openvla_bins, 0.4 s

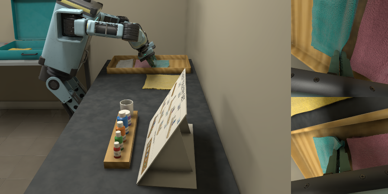R 55 -216 1964, 52 80 31, -85 46 26, 4. L 68 -291 2135, 53 80 30, -85 46 26, 4. Base. Camera 624, -2 -92 -40

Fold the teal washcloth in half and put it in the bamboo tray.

127 126 127 128 128 128 36 126 126 127 128 128 128 38 128 128 128
